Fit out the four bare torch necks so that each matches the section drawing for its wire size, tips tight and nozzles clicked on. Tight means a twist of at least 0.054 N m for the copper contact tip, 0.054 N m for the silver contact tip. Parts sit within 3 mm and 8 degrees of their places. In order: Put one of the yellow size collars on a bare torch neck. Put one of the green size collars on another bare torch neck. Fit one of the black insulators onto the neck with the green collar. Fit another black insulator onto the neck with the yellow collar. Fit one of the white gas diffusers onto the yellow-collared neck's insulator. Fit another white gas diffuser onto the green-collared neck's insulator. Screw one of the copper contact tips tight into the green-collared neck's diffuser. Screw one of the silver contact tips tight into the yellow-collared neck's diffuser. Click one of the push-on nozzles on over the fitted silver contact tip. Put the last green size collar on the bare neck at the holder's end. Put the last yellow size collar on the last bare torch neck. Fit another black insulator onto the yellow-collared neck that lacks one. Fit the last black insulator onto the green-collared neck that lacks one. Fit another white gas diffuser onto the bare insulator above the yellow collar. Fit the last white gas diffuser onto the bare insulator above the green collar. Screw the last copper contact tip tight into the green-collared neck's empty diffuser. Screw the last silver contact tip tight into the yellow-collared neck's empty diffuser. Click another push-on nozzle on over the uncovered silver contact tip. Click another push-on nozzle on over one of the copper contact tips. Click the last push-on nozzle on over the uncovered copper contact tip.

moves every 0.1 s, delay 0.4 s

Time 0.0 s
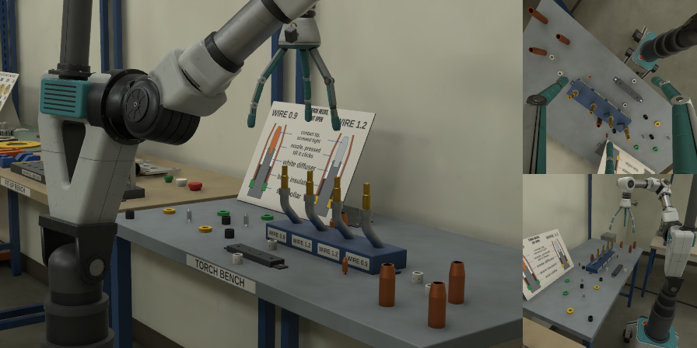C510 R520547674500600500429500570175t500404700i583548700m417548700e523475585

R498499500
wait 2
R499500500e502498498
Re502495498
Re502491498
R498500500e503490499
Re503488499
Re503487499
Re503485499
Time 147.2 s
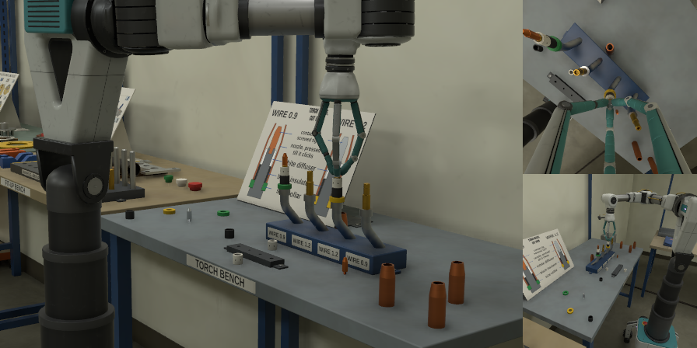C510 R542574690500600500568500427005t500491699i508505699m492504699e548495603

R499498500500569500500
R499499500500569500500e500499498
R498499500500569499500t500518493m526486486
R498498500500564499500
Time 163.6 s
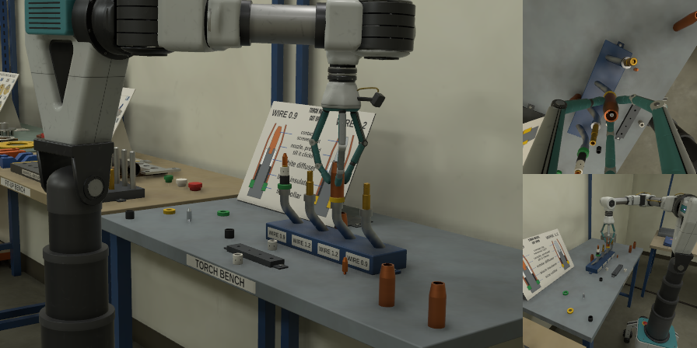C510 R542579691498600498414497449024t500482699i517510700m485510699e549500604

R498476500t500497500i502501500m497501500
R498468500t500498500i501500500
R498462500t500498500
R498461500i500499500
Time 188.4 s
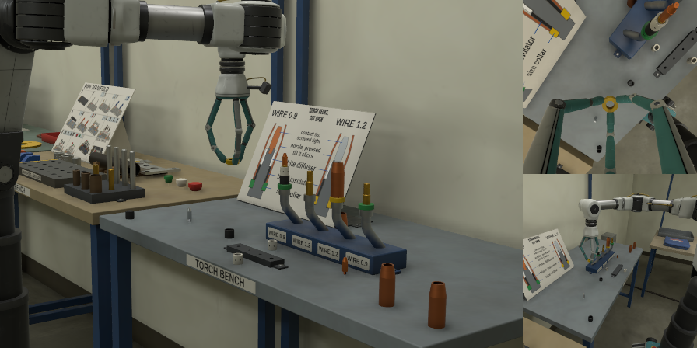C510 R488577754501600501429501429026t500481698i517509699m484511699e498500665

R546478448e501490454
R544483449
R540493453
R535502460
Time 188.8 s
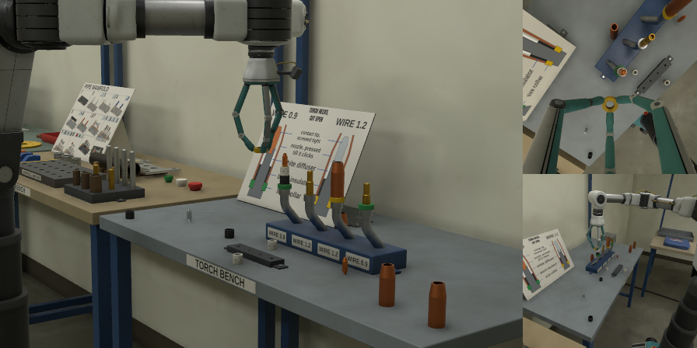C510 R504568735500600501430501429026t500481698i517510699m483510699e501496645

R525514471
R516522481
R507522491
R502517496
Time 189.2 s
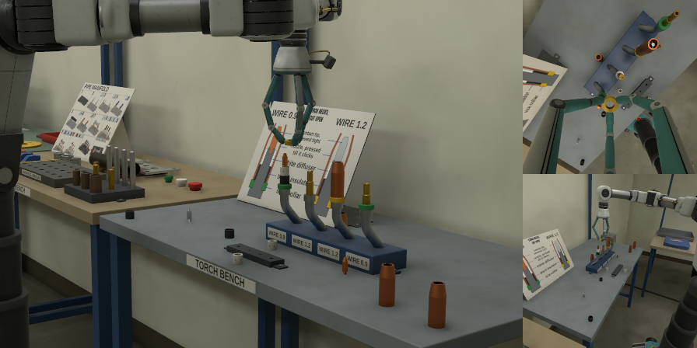C510 R521562717500600501430501429026t500481698i517510699m483510699e501494630

R499509499
hold
Rt500513496m520489492
hold
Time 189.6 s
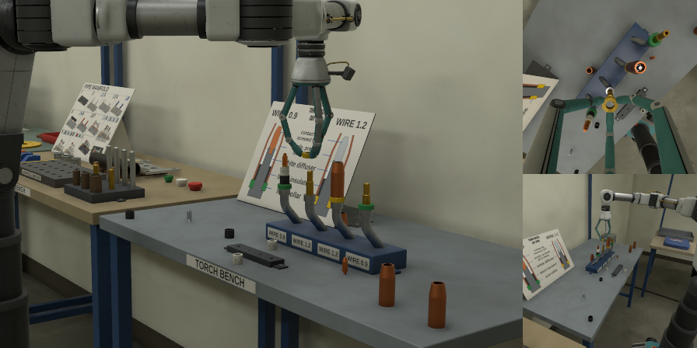C510 R528569708500600500430500429026t500481698i517510699m483510699e500496624

hold
hold
hold
hold
R499504501498500501500
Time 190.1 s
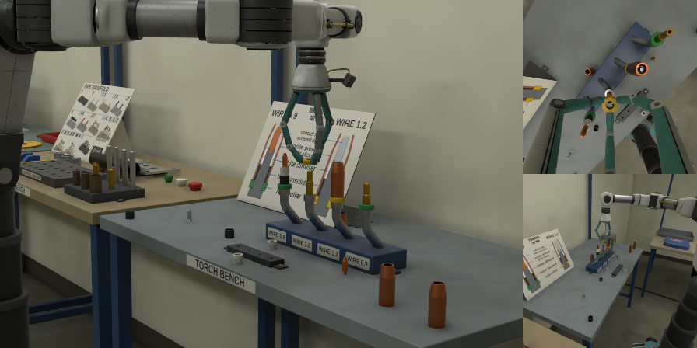C510 R529571708500600500429500429026t500481698i517510699m483510699e500497623

R499510503497500501500
R499515503497500501500
R499516502
R498516500
R498516499
R498517500
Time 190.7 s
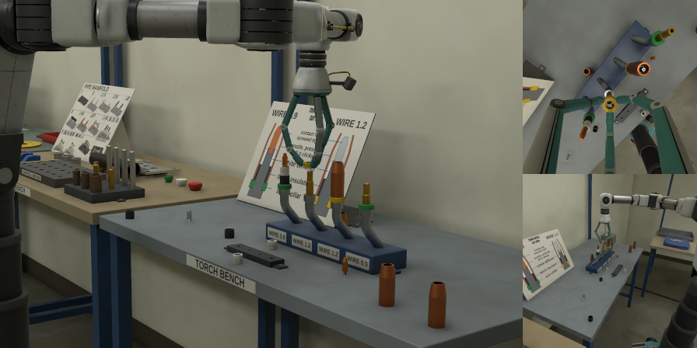C510 R529574709499600498429498429026t500481698i517510699m483510699e500498625

R499517500i479487491
R499517500
R499516500
R498512500
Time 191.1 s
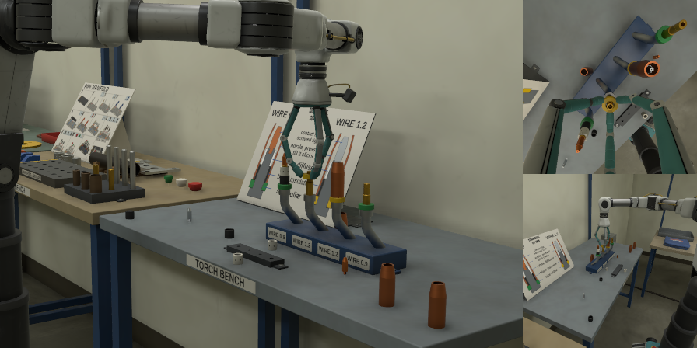C510 R529580709499600497430497429026t500481698i517510699m483510699e501500627

R498508500t500510497i484491494m515492495
Rt500503499i495497498m505497498
Rt500499500i501500500m499500500
Rt500499500i501501500m499501500
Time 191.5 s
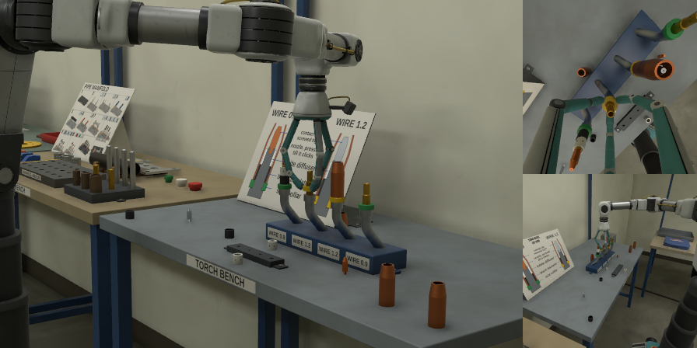C510 R529587709499600497430497429025t500481698i517509699m483510699e501503627

Rt500498500i501501500m499501500
Rt500498500i502501500m498501500
Rt500497500i503501500m497501500
Ri503502500m497501500
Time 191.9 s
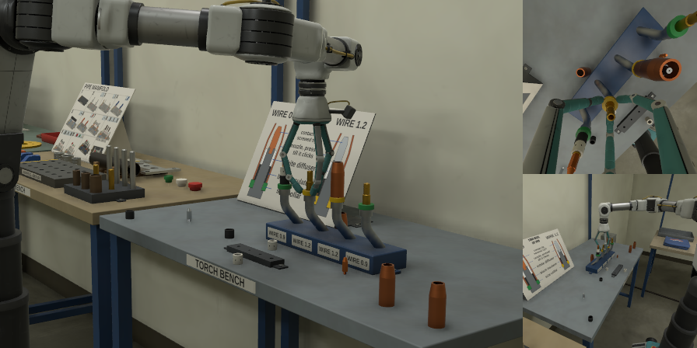C510 R529588709499600497429497429029t500480698i518510699m482511699e501504627

Rt500498500m498501500
Rt500498501
Ri501500500m499501500
Ri501500500
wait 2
R498490500
R498480501t500503500i498499500m502499500
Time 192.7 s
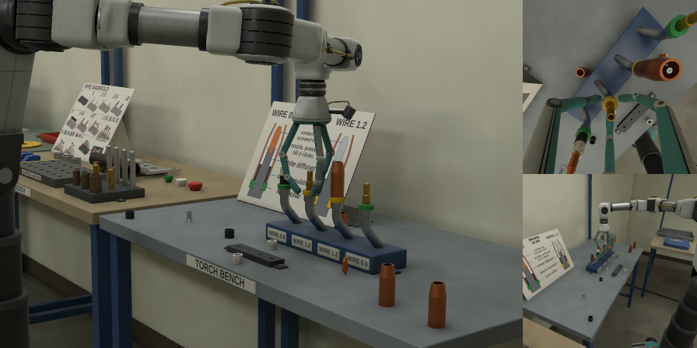C510 R529588709499600497429497429039t500474699i523513699m477513699e501504627

R497463502t500502500e500485498
R495451503t500507498i491495498m509495498
R489442506t500501500i498499500m502499500
R483442509500500500500t500506499i494497499m506497499
R474451514t500498501i503502501m497501501
R467465519
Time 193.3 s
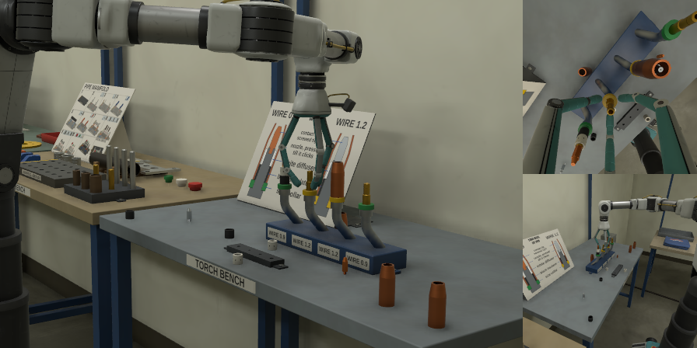C510 R528583709499600497429497429036t500476699i521512699m479512699e501501627

R456486526500500500500i503502501
R449503532m499501501
R445520534501500500500e502506525
R445532534
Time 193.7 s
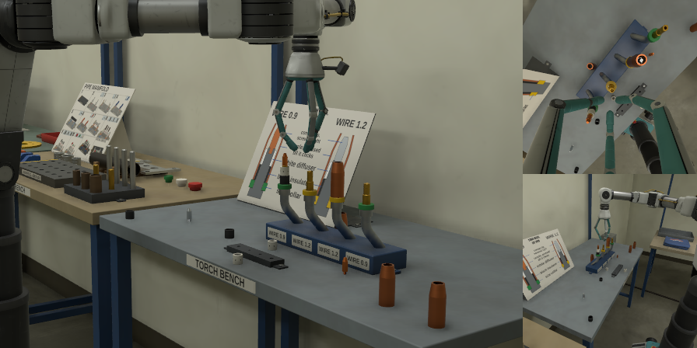C510 R524563712499600498429498429025t500481699i516509699m484510698e501494628

R449543530
R453550527501500500500
R461558523
R468563518
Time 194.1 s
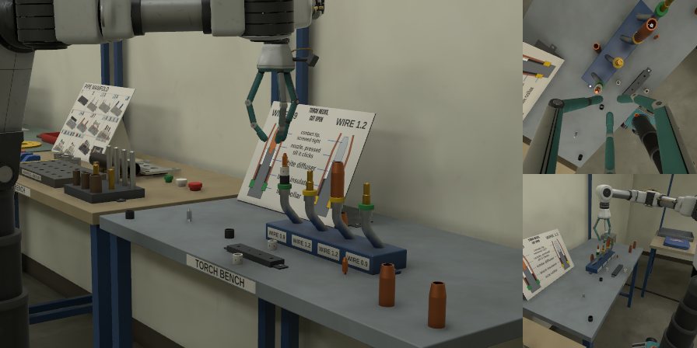C510 R507562722500600498429498429032t500478699i519511700m481511700e501494635

R477563513502500500500
R485560509
R491551505
R494542502
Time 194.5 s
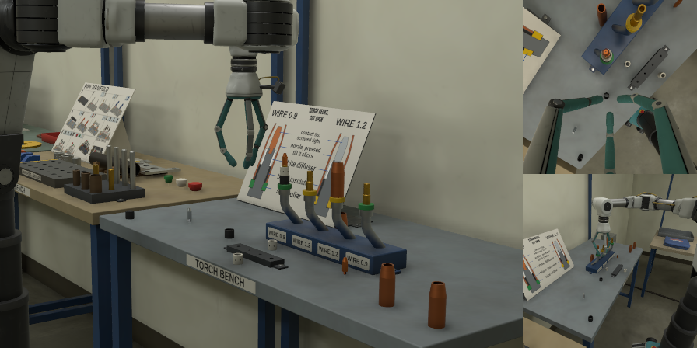C510 R491580733500600499429499429032t500478699i519511700m481511700e501501646

R497530501
R498520500
R498510500
hold
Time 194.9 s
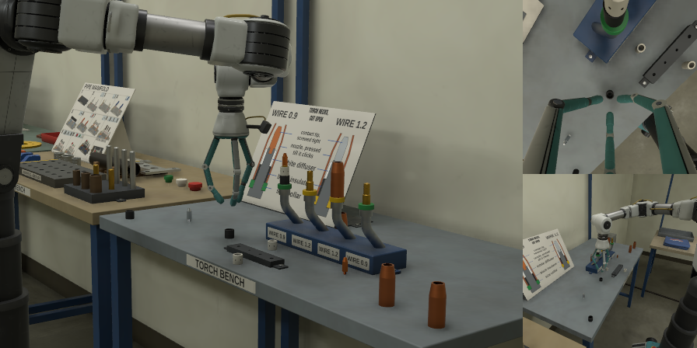C510 R485602736500600500429500429032t500478699i519511700m481511700e500511651

hold
hold
hold
R499504500
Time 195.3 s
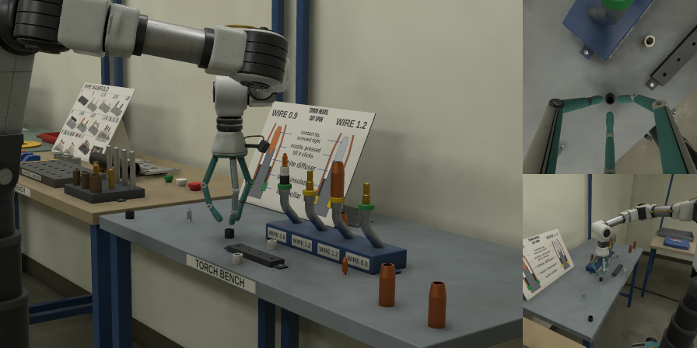C510 R484611737500600500429500429032t500478699i519511700m481511700e499515652

R499510499
R499516499
R499517500
R499513500
R498508500
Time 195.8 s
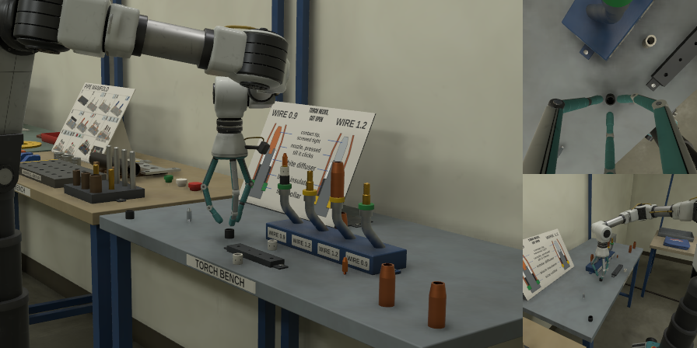C510 R484612737500600500429500429032t500478699i519511700m481511700e499516652

R499504500
hold
R499500500
Rt500502500i498498500m503498500
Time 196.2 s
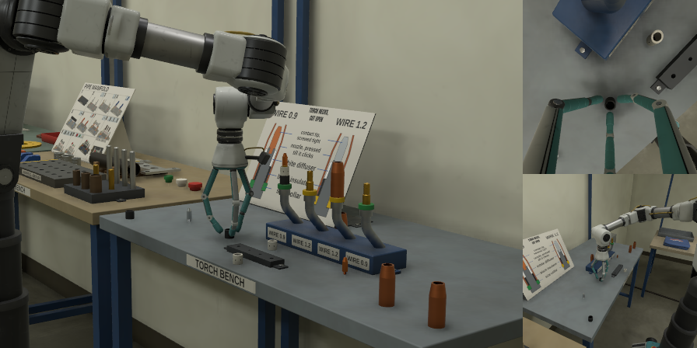C510 R484617737500600500429500429032t500478699i519511700m481511700e498518653

Rt500504500i496497500m505497500
Rt500504500i496497500
Rt500504500i496498500m505497500
Rt500504500i496498500m505497500
Rt500504500i495498500m505497500
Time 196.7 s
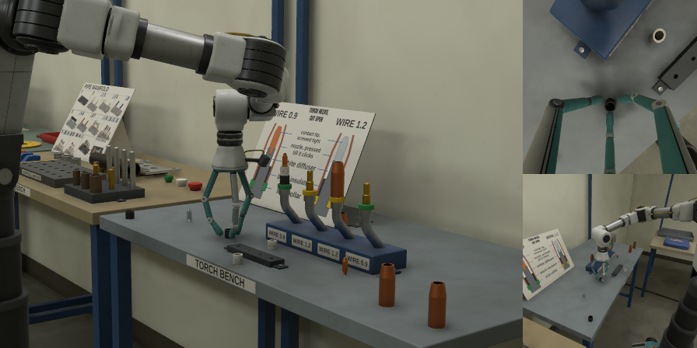C510 R484618737500600500429500429031t500478699i519511700m481511700e498519653

Rt500502499i496498498m504498498
Rt500507497i490494496m511494495
Rt500512495i484491493m517490492
Rt500513496i483491493m517490493
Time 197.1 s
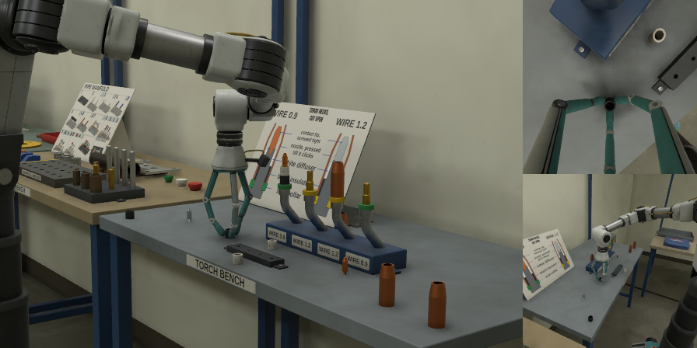C510 R484618737500600500429500429020t500483699i515508700m487508700e498519653

Ri482491493
hold
Rt500507498i488494496m511492496
hold
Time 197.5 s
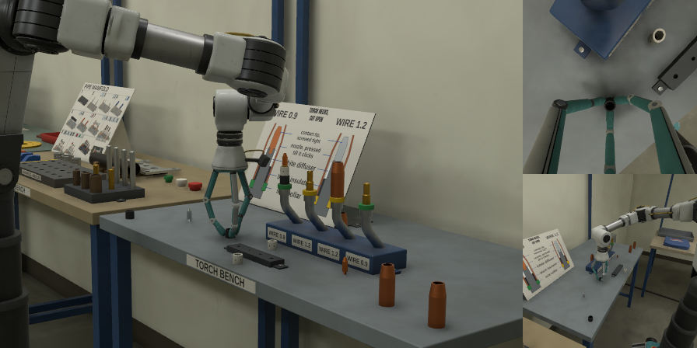C510 R484618737500600500429500429017t500485699i514507699m488507699e498519653

Rt500508498
hold
R499497500
R499490500
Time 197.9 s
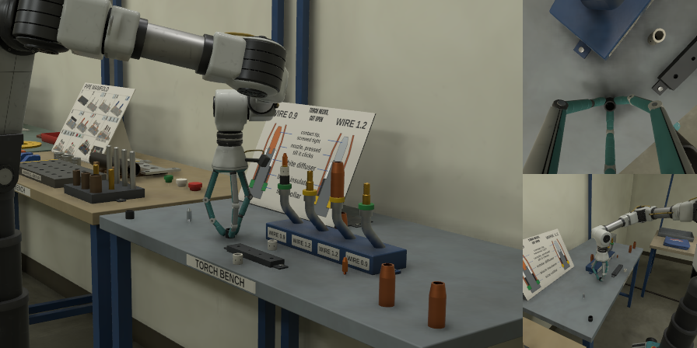C510 R484618737500600500429500429017t500485699i513507699m488507699e498519653

R499479500
R499462499
R500447498
R504433496
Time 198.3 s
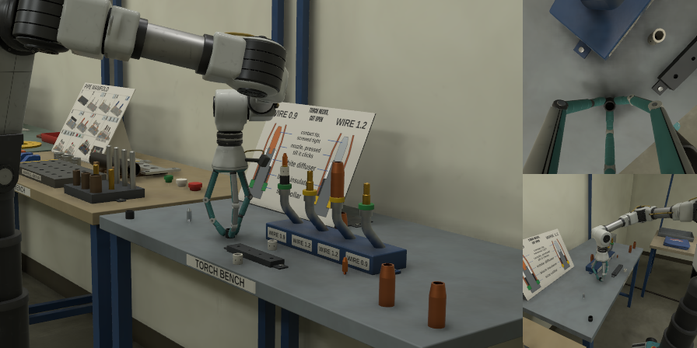C510 R484618737500600500429500429017t500484699i513507699m488507699e498519653

R508427494
R515425490e505465482
R522428485t500510497i487493495m514492495
R532436478t500511496i485492494m516491494
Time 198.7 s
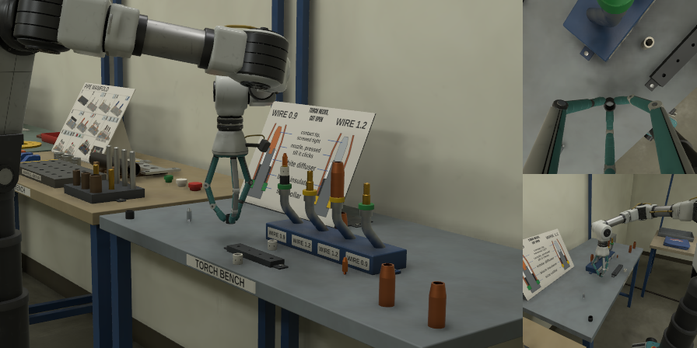C510 R485607736500600501429501429017t500484699i513507699m488507699e499514651

R542447471
R552463465m515491494
R559477462t500510497
R559488462t500507498i488493495m511492495
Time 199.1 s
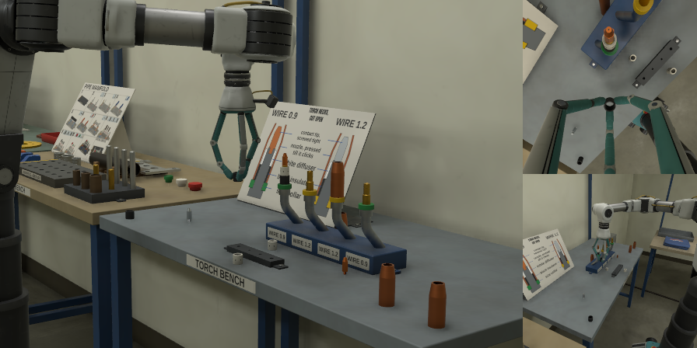C510 R490582733500600501429501429017t500484699i513507699m488507699e501502645

R555495464
R546502470i488494496
R536507477m512493496
R522510486
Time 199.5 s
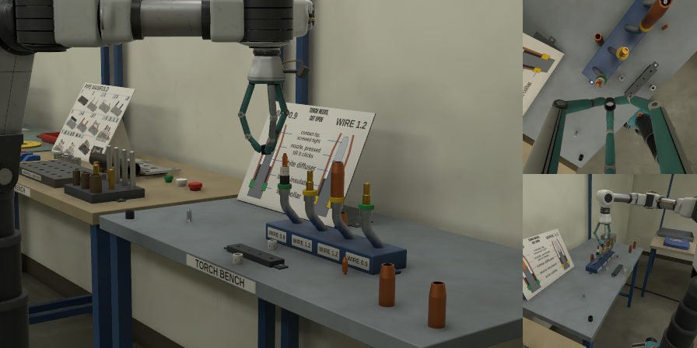C510 R508567722500600501429500429017t500485698i513507699m488507699e501497633

R510511493
hold
R499503499
hold
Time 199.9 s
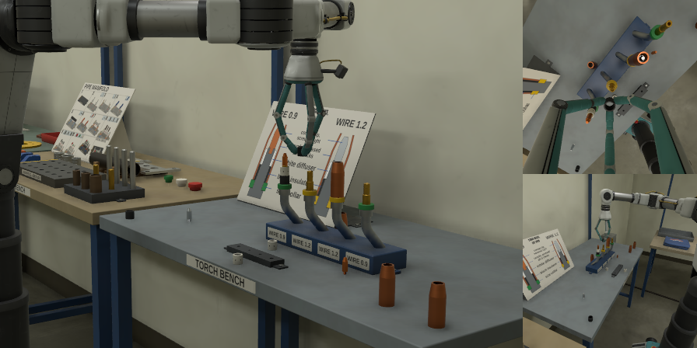C510 R526567710499600501429500429017t500484699i513507699m488507699e500497625

hold
hold
hold
hold
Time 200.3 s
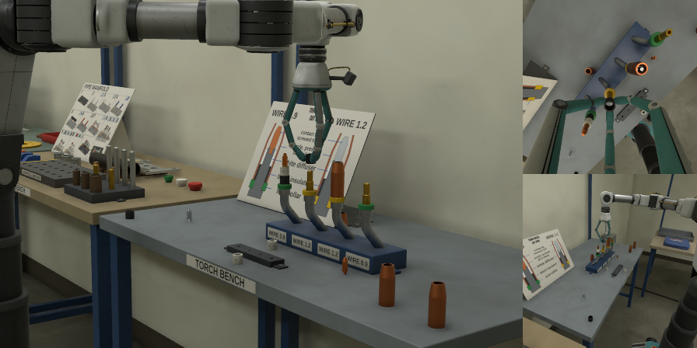C510 R529570709500600500429500429017t500484699i513507699m488507699e500498624

R498504501
R497510501
R497515500
R498517500e500504500
R498518500
R498519500
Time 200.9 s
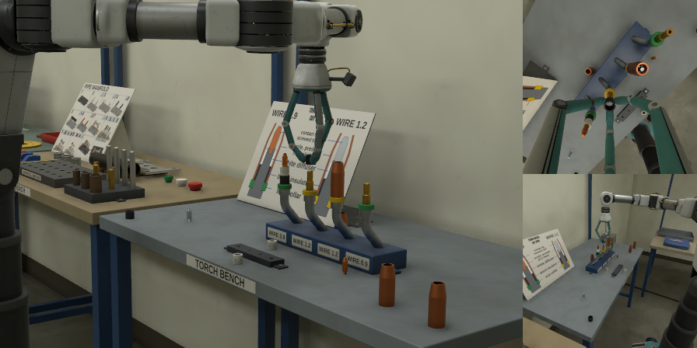C510 R529571709500600500429500429017t500484699i513507699m488507699e500499624

R498519500
R499518500
R499513500
R498509500t500506498i491495497m509494496
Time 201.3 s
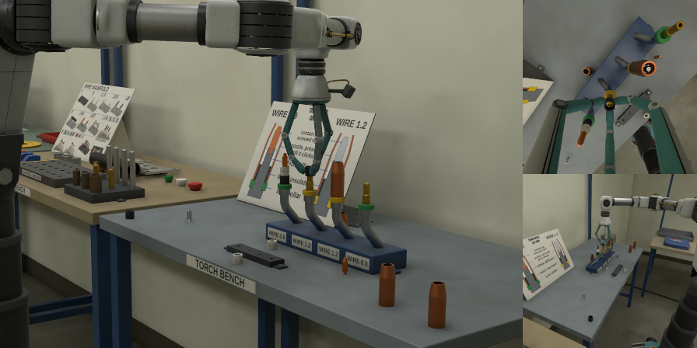C510 R528578709500600500429500429017t500484699i513507699m488507699e500500624

Rt500502499i497498499m503498499
Rt500499500i501500500m499500500
Rt500499500i501501500m499501500
Rt500498500i501501500m498501500
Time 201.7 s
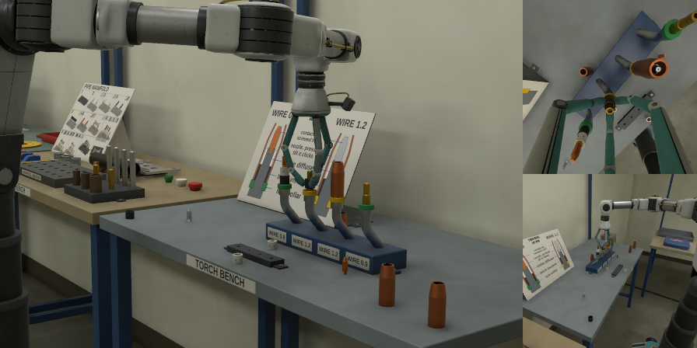C510 R528584709500600500429500429017t500484699i513507699m488507699e500502624

Rt500498500i502501500m498501500
Rt500497500i502502500m497502500
Rt500499500i502502500m496502500
Rt500499500i502501500
Rt500499501i501501500m498501500
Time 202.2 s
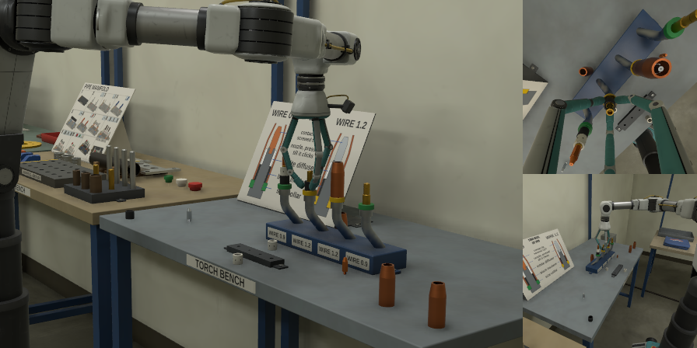C510 R528585709500600500429500429022t500482699i515508699m486508700e500503624

hold
hold
R499490500t500499500i501501500m499501500
R498479500
R495463503500499500500t500499500
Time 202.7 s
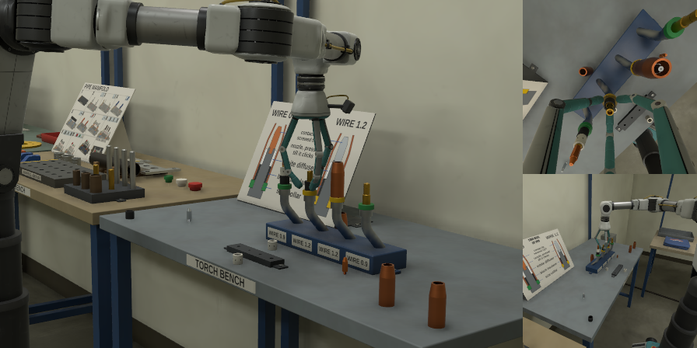C510 R528585709500600500429500429029t500479700i518511699m481511700e500503624

R489454506500498500500
R479453514
R467460522499497500500
R454476532499496500500
R443492540499495500500e503495531
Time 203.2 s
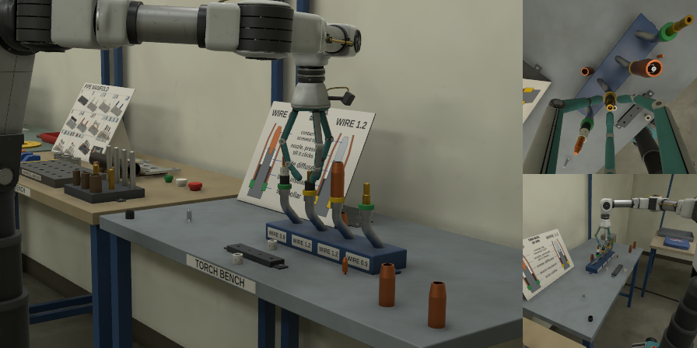C510 R528579709500600500430500429032t500478700i519511699m481511700e500501624

R438506543500495500500
R437515544500495500500
R438521543500495500500
R438525543500494500500
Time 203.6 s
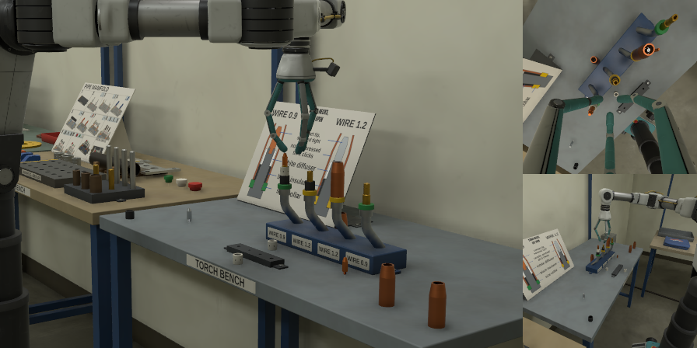C510 R518565716500600500432500427032t500478700i519511699m481511700e501497629

R438526542500494501500
R438526543501493501500
R438527542501493500500
R438526542501493500500e485513553
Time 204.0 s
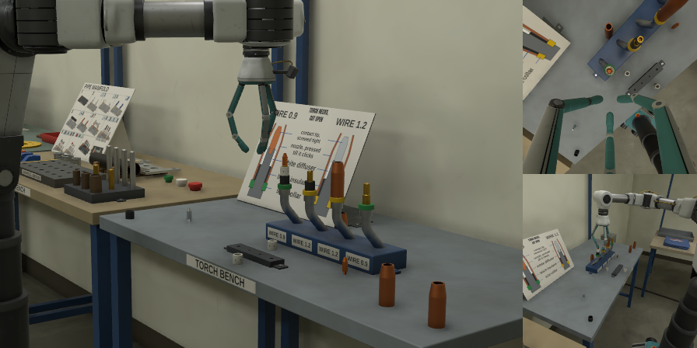C510 R497569731501600500437500422032t500478700i519511699m481511700e501497643

R439526542500494500500e481512555
R439526543501494500500
R439527542501494500500
R439527542501494500500
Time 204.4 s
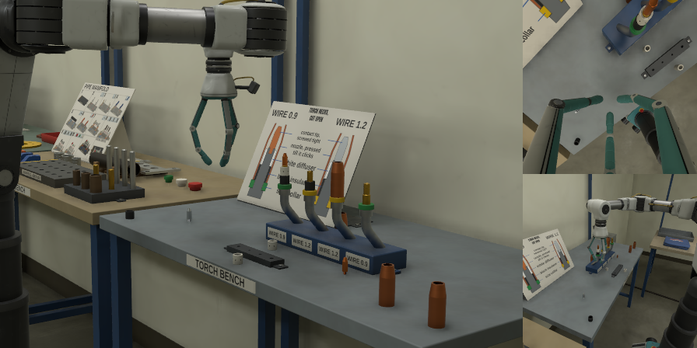C510 R475579747500600500443500418032t500478700i519511699m481511700e499502662

R439527542501495500500
R440528541501495500500
R444528539501496500500
R448527536501496500500
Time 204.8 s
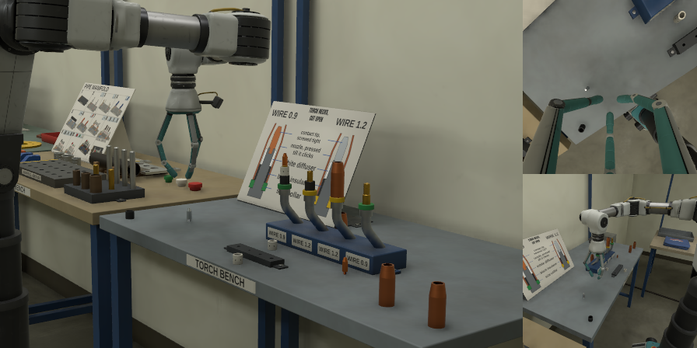C510 R454589762500600500450500413032t500478700i519511699m481511700e490507682

R457525529
R466523522501498500500
R479520514
R489516507
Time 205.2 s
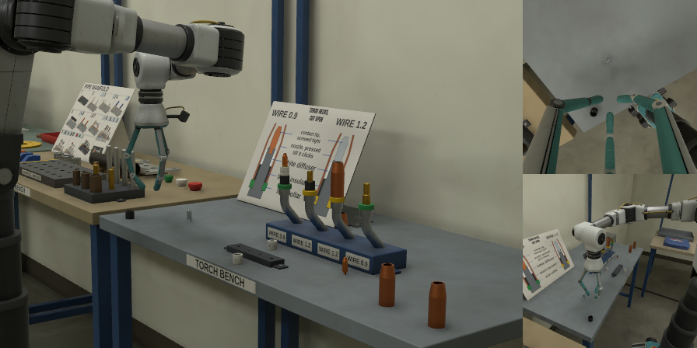C510 R433600777500600500456500410032t500478700i519511699m481511700e477514701

R496510502
R498504500
hold
hold
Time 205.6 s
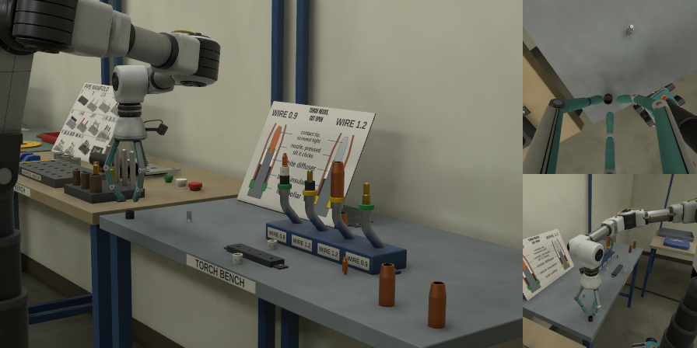C510 R420608786500600500458500409032t500478700i519511699m480511700e465519711

hold
R500504499
R500509499
R500515499
R499516500
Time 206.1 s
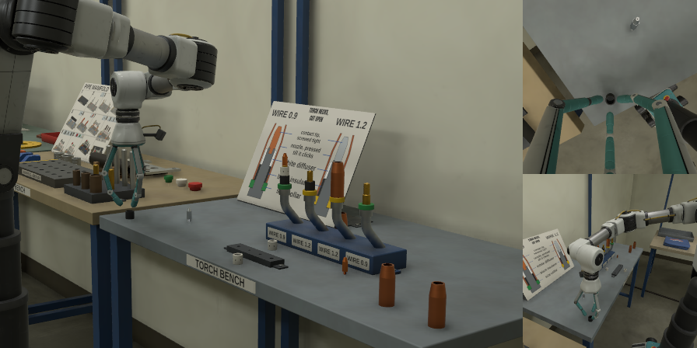C510 R419611786500600500458500409032t500478700i519511699m481511700e464521711

R499513500
R499509500
R499505500
hold
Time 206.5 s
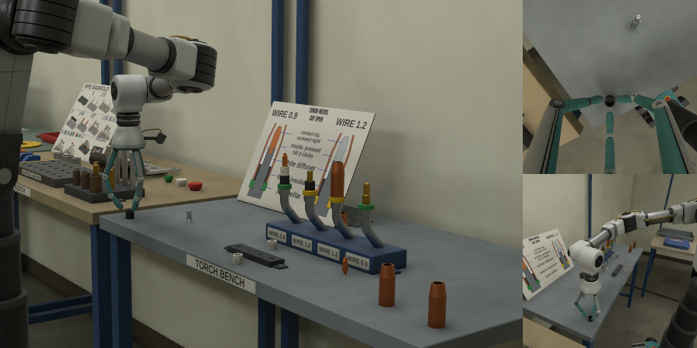C510 R419614786500600500458500409032t500478700i519511699m481511700e464522711

hold
Rt500503500i498498500m503498500
Rt500505500i496497500m505497500
Rt500505500
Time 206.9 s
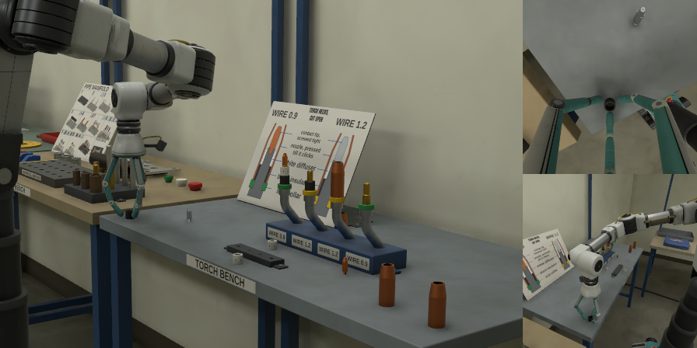C510 R419618786500600500458500409032t500478700i519511699m481511700e463525711

Rt500505500i496498500m505497500
Rt500505500i496498500m505497500
Rt500501500i496498500m501499500
Rt500504498i495497498m505497497
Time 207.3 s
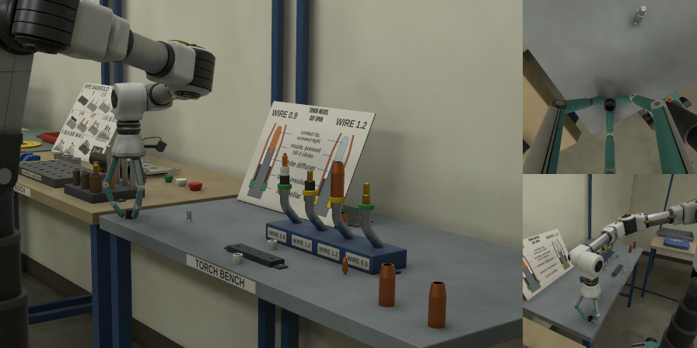C510 R419618786500600500458500409024t500482700i516509699m484509700e463525711

Rt500509496i489493495m512493495
Rt500514495i483490493m519490493
Rt500512496i485492494m515491494
hold
